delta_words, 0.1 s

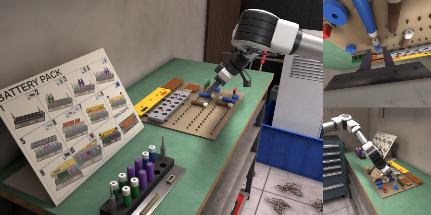R 201 510 1163, -52 81 27, -46 1 -89, 31. Base. Camera 557, 0 45 89, 100 0 0

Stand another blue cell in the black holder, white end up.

R left 1 down 8 near 1 B500500500
